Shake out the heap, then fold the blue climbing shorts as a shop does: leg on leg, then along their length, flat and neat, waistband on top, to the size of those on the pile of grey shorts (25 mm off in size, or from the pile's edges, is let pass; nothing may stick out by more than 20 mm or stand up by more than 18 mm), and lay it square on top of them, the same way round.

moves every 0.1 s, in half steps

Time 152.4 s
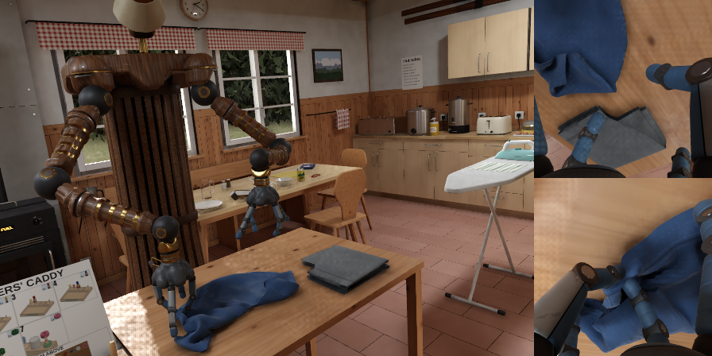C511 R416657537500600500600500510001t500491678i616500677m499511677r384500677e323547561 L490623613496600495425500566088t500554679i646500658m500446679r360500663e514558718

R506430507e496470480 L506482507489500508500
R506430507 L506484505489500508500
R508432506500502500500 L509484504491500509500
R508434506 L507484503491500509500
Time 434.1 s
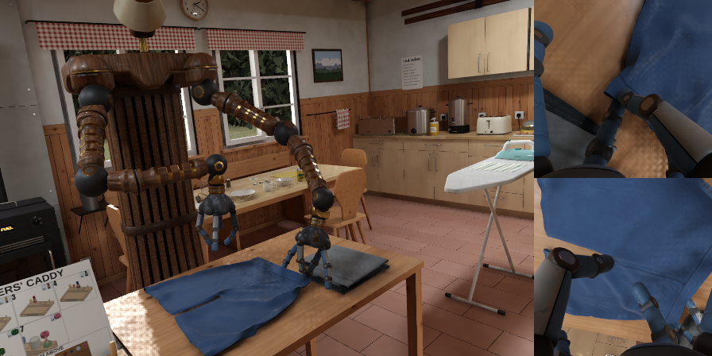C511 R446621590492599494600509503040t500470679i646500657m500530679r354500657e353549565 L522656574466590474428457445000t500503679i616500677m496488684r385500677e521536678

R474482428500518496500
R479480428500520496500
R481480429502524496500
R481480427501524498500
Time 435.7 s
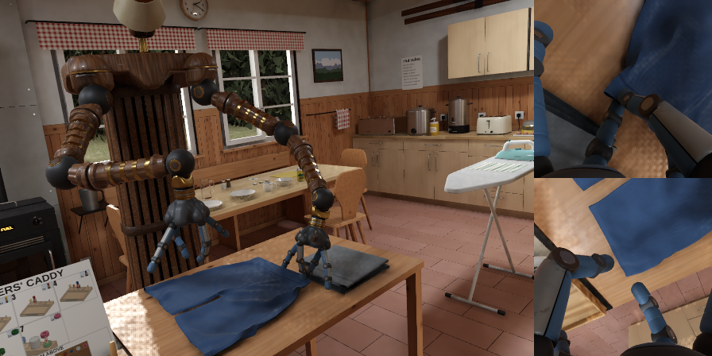C511 R437607524499600500578501437040t500470679i646500657m500530679r354500657e337539555 L522656574466590474428457445000t500503679i616500677m496488684r385500677e521536678

R505490443499518497500
R504490444498516499500
R506492445497514501500
R507492448498514499500
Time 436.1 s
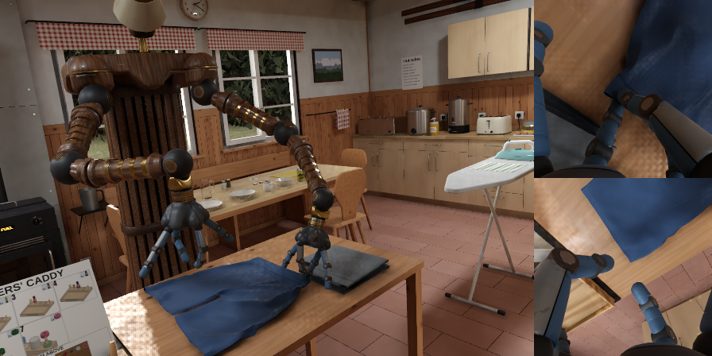C511 R439606511499600501570501428040t500470679i646500657m500530679r354500657e342535554 L522656574466590474428457445000t500503679i616500677m496488684r385500677e521536678

R508492451498516499500
R510494451498516499500
R510496456498514499500
R506496474498508499500
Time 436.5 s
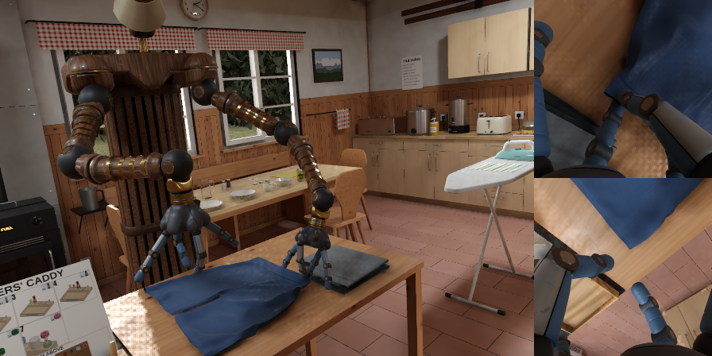C511 R441605500500600501561501421040t500470679i646500657m500530679r354500657e350531553 L522656574466590474428457445000t500503679i616500677m496488684r384500677e521536678

hold
hold
hold
hold
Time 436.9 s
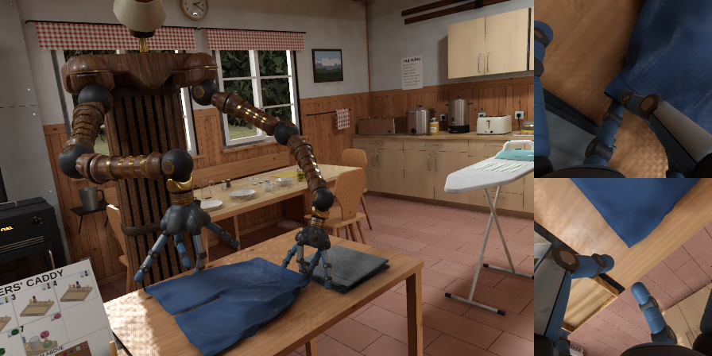C511 R441605500500600500561500421040t500470679i646500657m500530679r354500657e350531552 L522656574466590474428457445000t500503679i616500677m496488684r385500677e521536678

hold
R497500501
R497506501e511498496 Le497502488
R498510504e511504496 Le501504489
R496514503e512514499 L499494502e503508495
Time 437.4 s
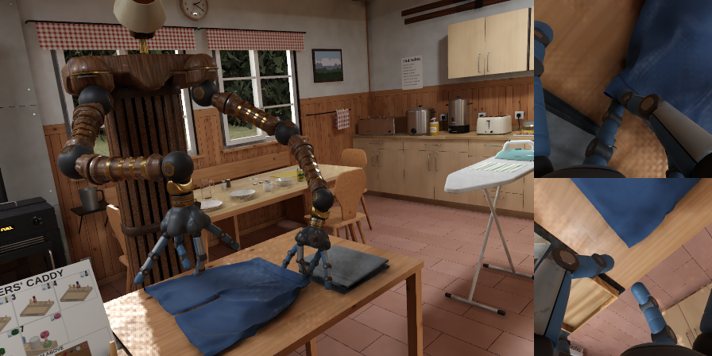C511 R441606500500600500561500421040t500470679i646500657m500530679r354500657e350531552 L522656574466590474428457445000t500503679i616500677m496488684r385500677e522536678

R498518504e513518502 Le504512495
R498524504e513524502 Le506514496
R499528502e513528500 Le508516497
R497532501e513530500 Le509518500
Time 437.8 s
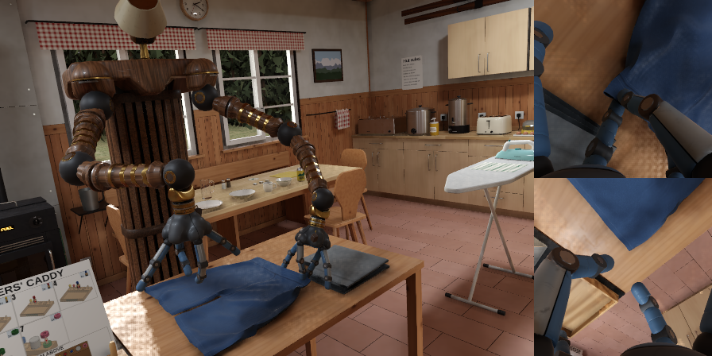C511 R442612500500600500561500421040t500470679i646500657m500530679r354500657e350537552 L522656574467590474428457445000t500503679i616500677m496488684r385500677e525537680

R497534501e513532502 Le509520500
R497536501e513536502 Le509520500
R496538503e513538502 Le509520500
R496540503e513538502 Le507520499
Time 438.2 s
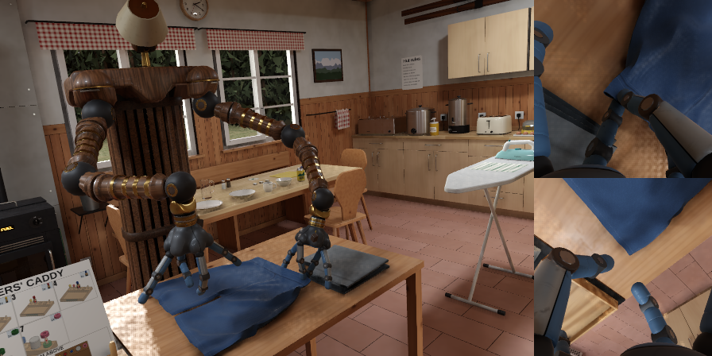C511 R441621500500600500561500421040t500470679i646500657m500530679r354500657e350546552 L522656574467591474428458445000t500503679i616500677m496488684r385500677e529540683

R499540502e513536502 Le508520497
R499542502e513538502 Le508522497
R497540501e513540502 Le507522499
R496538503e511538501 Le507522499
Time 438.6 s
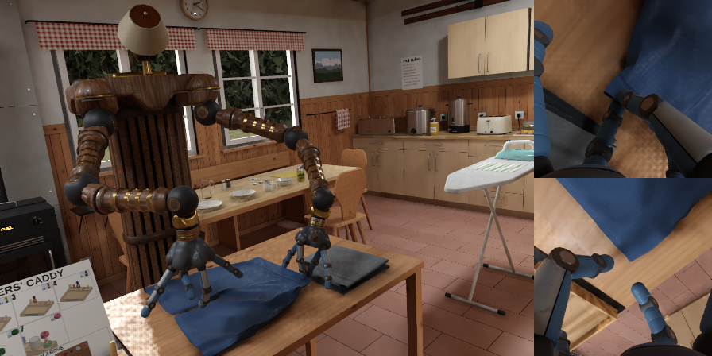C511 R442630500500600500561500421040t500470679i646500657m500530679r354500657e350555552 L522656574467591474428458445000t500503679i616500677m496488684r385500677e532543685

R496538503e511538501 Le505522498
R497536501e511536501 Le506522496
R499532502e512534499 L497498501502500501500e504522495
R499528502e511532501 L497498501e504520495
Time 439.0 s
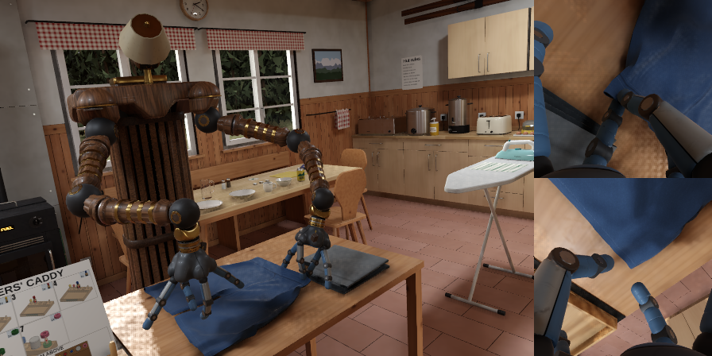C511 R442639500500600500561500421040t500470679i646500657m500530679r354500657e350563552 L522656574467591474428458445000t500503679i616500677m496488684r385500677e534547687

R497524501e511526501 Le502518496
R496520503e511520501 L499498502e500514496
R496516503e513514502 Le499514493
R497512501e513510502
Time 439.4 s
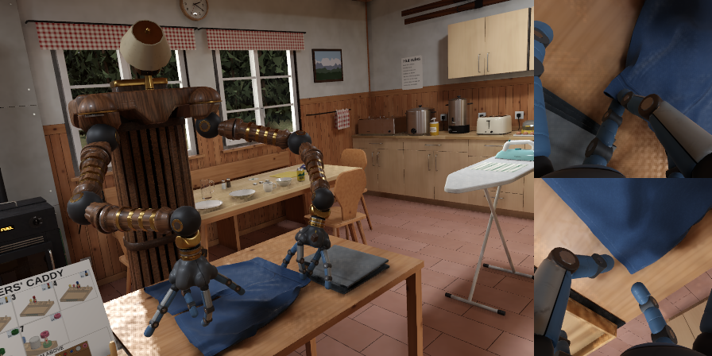C511 R441644500500600500561500421040t500470679i646500657m500530679r354500657e350569552 L522656574466591474428458445000t500503679i616500677m496488684r385500677e536549688

R497506501 L497500501
hold
hold
hold
hold
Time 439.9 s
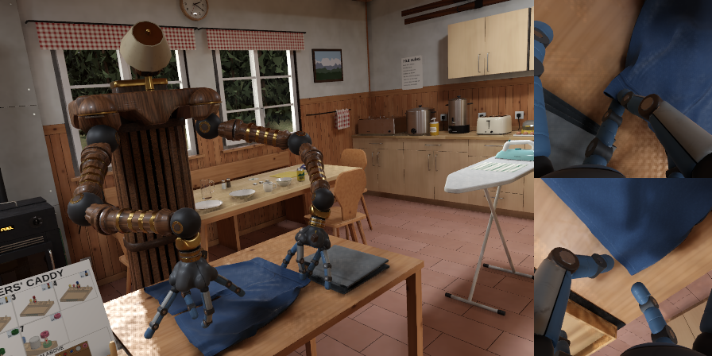C511 R441644500500600500561500421040t500470679i646500657m500530679r354500657e350570552 L522656574466591474428458445000t500503679i616500677m496488684r385500677e536549688

R506510492500502500500m500499500
R513520482t500502499i499500501m500496498r501500501
R514524480500502500500t500511495i495500504m500483492r504500503
R511522481498502499500t500501499i500500501m500497499r501500500
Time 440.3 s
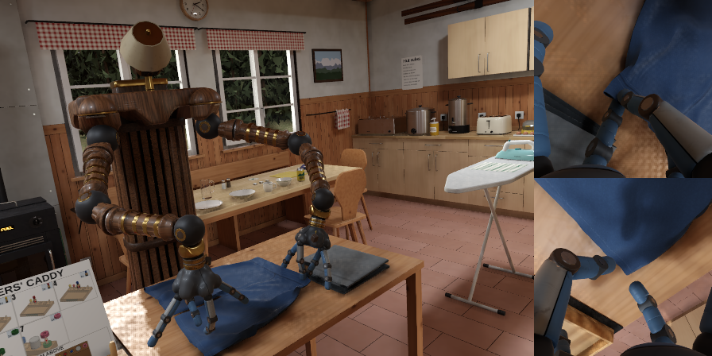C511 R444649496499600501560501420026t500476676i644500659m500522675r356500659e356569553 L522656574466591474428458445000t500503679i616500677m496488684r385500677e536549688

R510520483498502499500t500509496i496500503m500486494r503500502
R507520486498502499500t500496503i503500498m500507504r497500498
R507520490498502499500t500503499i500500501m500496498r500500501
R504520491498502499500t500510495i494500505m500486492r505500504
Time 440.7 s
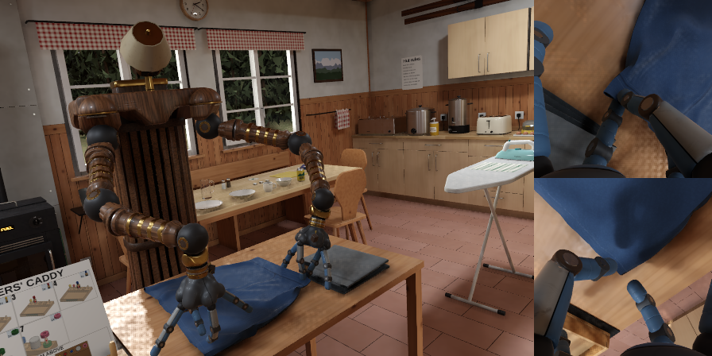C511 R446654493500600500559501419024t500477676i645500659m500520675r355500658e362568554 L522656574466591474428458445000t500503679i616500677m496488684r385500677e536549688

R503518493498504499500t500497502i501500499m500505503r500500499
R501518494r498500498
R501518498500502500500
R501518498500502500500m500507503
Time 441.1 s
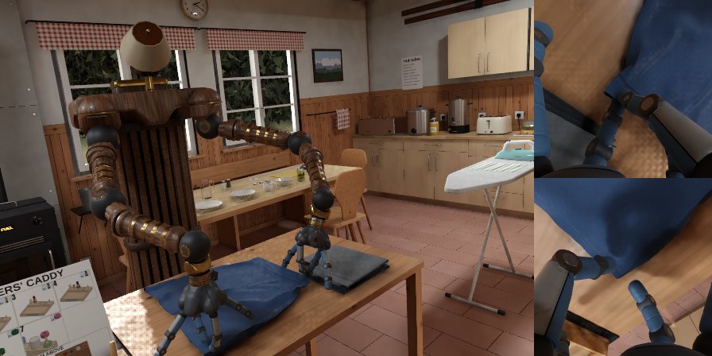C511 R447659491499600501557501418032t500474679i646500658m500525678r354500657e367568556 L522656574466591474428458445000t500503679i616500677m496488684r385500677e536549688

R499516497498504499500
R499514502
R498512504
R496510503
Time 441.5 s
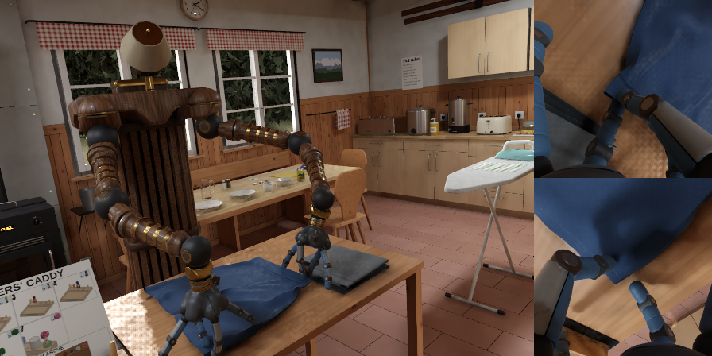C511 R448662491500600500556500417034t500473679i646500658m500527679r354500657e369569557 L522656574466591474428458445000t500503679i616500677m496488684r385500677e536549688

R495510502
R496510503
R496508503
R496506503
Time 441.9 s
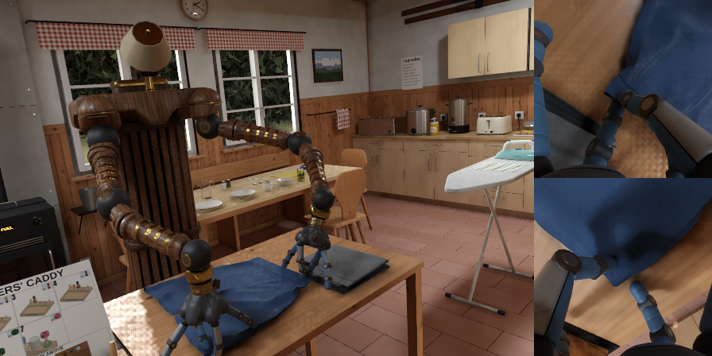C511 R448664491500600500555500417034t500473679i646500658m500527679r354500657e370569558 L522656574466591474428458445000t500503679i616500677m496488684r385500677e536549688

hold
hold
hold
Rt500504500m500495500
hold
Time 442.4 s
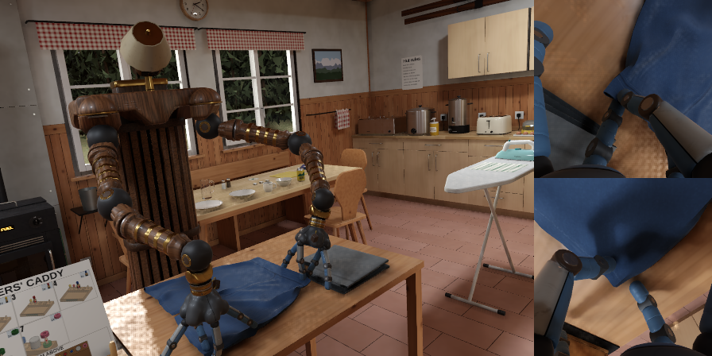C511 R448664491500600500555500417032t500474679i646500658m500526679r354500657e371569558 L522656574466591474428458445000t500503679i616500677m496488684r385500677e536549688

Rt500504500m500495500
Rt500504501m500495500
Rt500504501m500495500
Rt500504500m500495500
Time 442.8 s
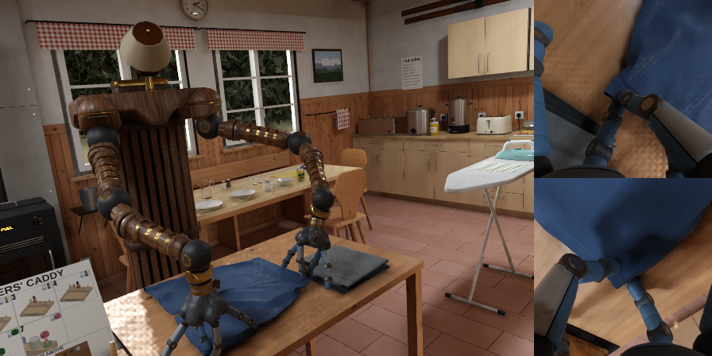C511 R448664491500600500555500417021t500480679i646500658m500520679r354500657e371569558 L522656574466591474428458445000t500503679i616500677m496488684r385500677e536549688

Rt500506500m500494500
Rt500506500m500494500
Rm500494500
Rt500506499m500493499
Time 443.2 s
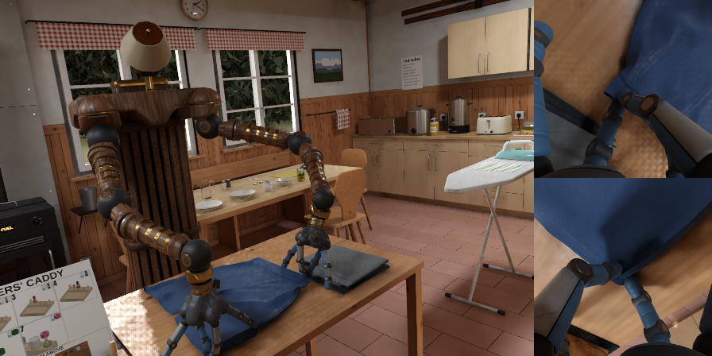C511 R448664491500600500555500417010t500485680i646500658m501515680r354500657e371569558 L522656574466591474428458445000t500503679i616500677m496488684r385500677e536549688

Rt500503499m499493499
Rt500501499m499493499
Rm499492501
Rm499492500
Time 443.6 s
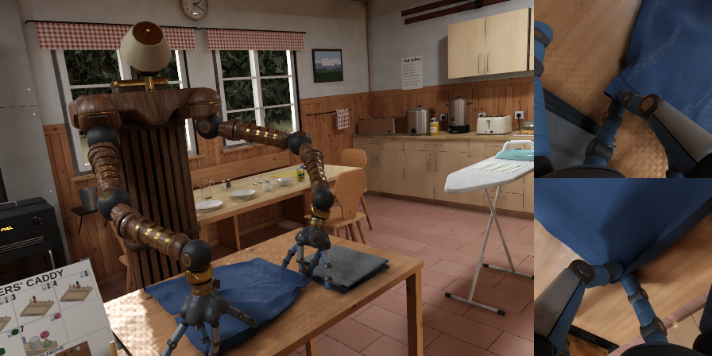C511 R448664491500600500555500417003t500486679i646500658m500509680r354500657e371569558 L522656574466591474428458445000t500503679i616500677m496488684r385500677e536549688

Rt500502499m500493499
Rt500514492i497500503m500481485r504500503
Rt500526484i493500506m500466470r507500506
Rt500534476m500456456r508500506
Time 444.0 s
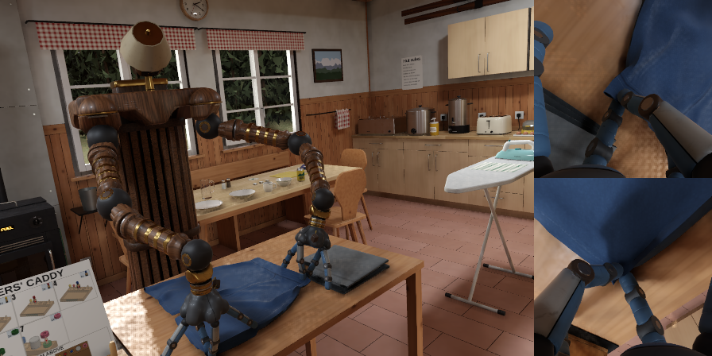C511 R448664491500600500555500417000t500488678i644500660m500507680r357500660e370569558 L522656574466591474428458445000t500503679i616500677m496488684r385500677e536549688

Rt500531477i492500506m500455457r508500506
Ri492500506r508500506
Ri492500506r508500505
Ri492500505r508500505
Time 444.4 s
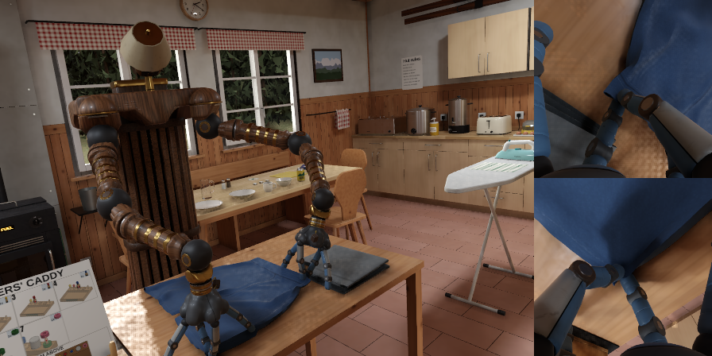C511 R448664491500600500555500417000t500489678i634500667m500508680r367500667e370569558 L522656574466591474428458445000t500503679i616500677m496488684r385500677e536549688

Ri492500505m500454458r508500505
Ri492500505r508500505
Ri492500505r508500504
Ri492500504r509500504
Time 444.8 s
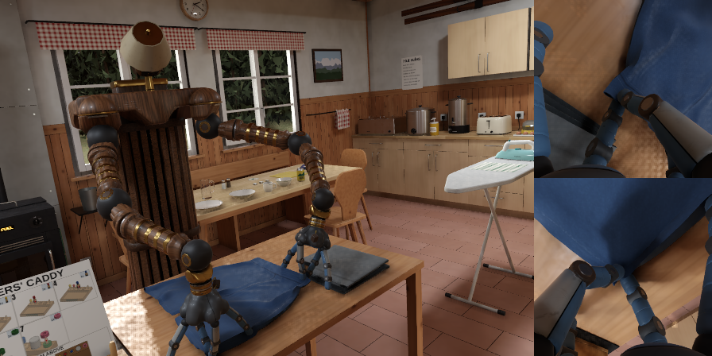C511 R448664491500600500555500417000t500489678i625500673m500508680r376500673e370569558 L522656574466591474428458445000t500503679i616500677m496488684r385500677e536549688

Ri495500502r508500504
Ri497500501
Ri496500502
Ri496500502
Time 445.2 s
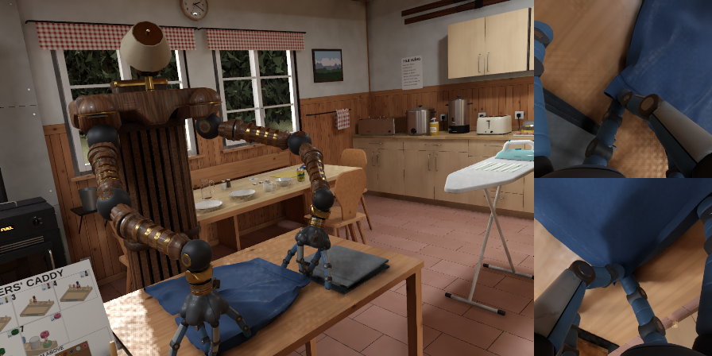C511 R448664491500600500555500417000t500489678i619500675m500508680r384500676e370569558 L522656574466591474428458445000t500503679i616500677m496488684r385500677e536549688

hold
hold
R496492505 L498494504498504499500
R493480506 L499492506496506500500
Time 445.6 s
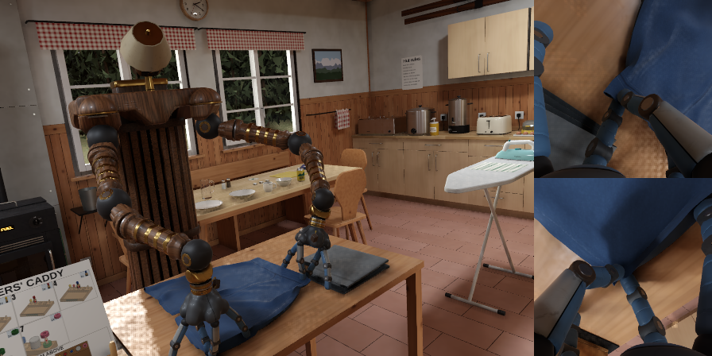C511 R448664491500600500556500417000t500489678i617500677m500508680r384500677e370570558 L522656574466590474427457446000t500503679i616500677m496488684r385500677e536549688

R492472507i499500500 L498490508496508500500
R492468507 L497488507496508500500
R494466508 L497486507497508501500
R491466509e494486490 L497486507497508501500
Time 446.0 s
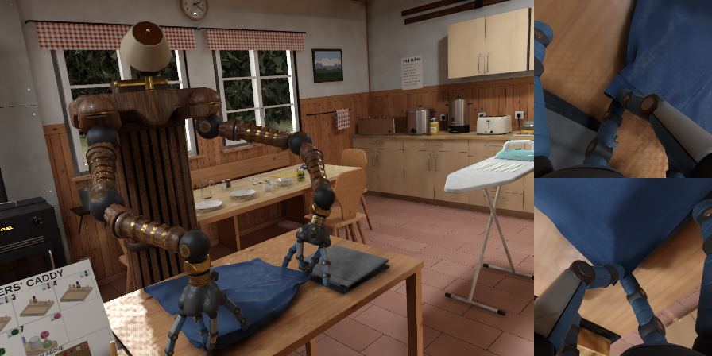C511 R447657492500600499555500417000t500489678i615500677m500508680r384500677e365570556 L522654576464590474425456452000t500503679i616500677m496488684r385500677e536550691

R491466509e492486489 L497486507493510501500
R490464511e493490492 L495484506491512500500
R491462514503500499500e490492493 L494480508491514500500
R489460515 L494478508492514498500
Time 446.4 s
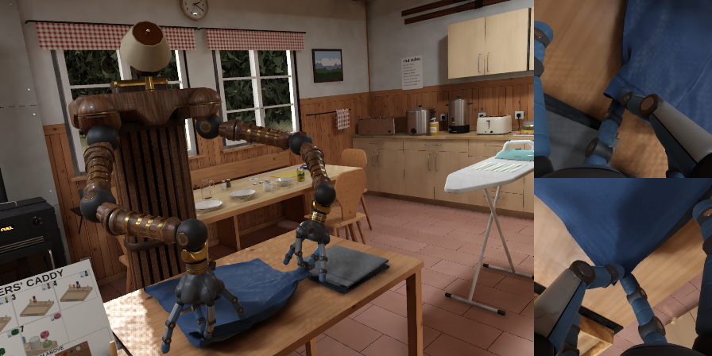C511 R446650494500600500555500417000t500489678i615500677m500508680r384500677e359568553 L522650577461588472421453462000t500503679i616500677m496488684r385500677e537550694

R487458514 L493478510494512499500
R487460514 L494478508493512501500
R490476511 L496486505
L498494504498502499500
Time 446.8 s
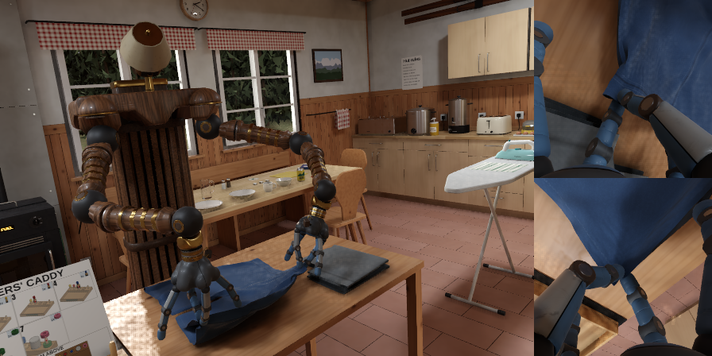C511 R444642497500600500556500417000t500489678i615500677m500508680r384500677e354568552 L521647578459586471418451470000t500503679i616500677m496488684r385500677e538550698

hold
hold
L497498501
hold
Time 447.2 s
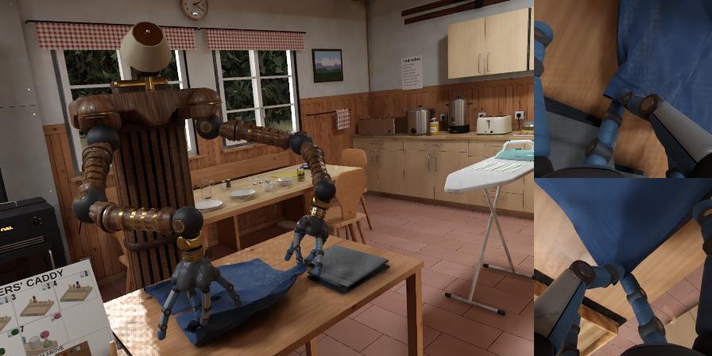C511 R444643497500600500555500417000t500489678i615500677m500508680r384500677e354568552 L521647578460587470418452470000t500503680i616500677m496488684r385500677e538550698

L496498500
L496498498
hold
R497498501
hold
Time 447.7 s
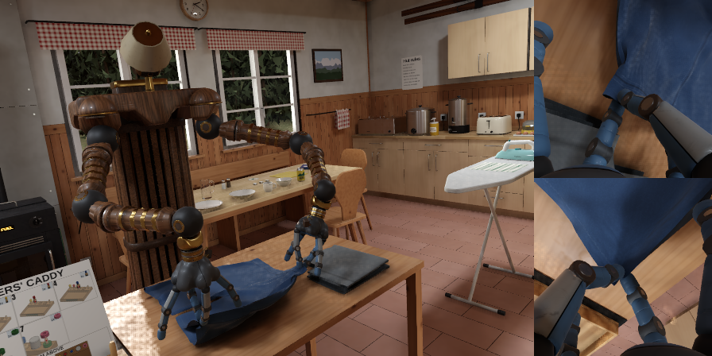C511 R444643497500600501555500417000t500489678i615500677m500508680r384500677e354568552 L521647578460587470418452470000t500503679i616500677m496488684r385500677e538550697

hold
hold
R491478509 L495486506495510497500e500494500
R484458519 L491476514491518496500
R482450525 L490472515489520495500
